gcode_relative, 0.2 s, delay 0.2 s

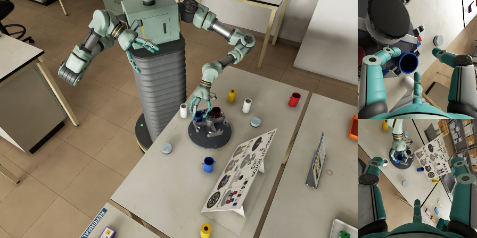R 384 -104 485, 48 61 -63, 87 -39 29, 142, tips 0 -82 147, 71 41 147, -71 41 147. L 493 89 123, 44 -48 -75, 53 -54 66, 74, tips 0 44 147, 40 -25 146, -38 -22 146. Base. Camera 1305 -245 1159, -61 17 -78, 32 94 -4

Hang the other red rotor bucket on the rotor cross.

T1 G91 G1 X-0.1 Y-0.5 Z0.0
T2 G91 G1 X3.7 Y48.2 Z17.0 A-0.1 B-0.6 C6.4 S65.5
T2 M100 (index) -1.6 1.8 0.5
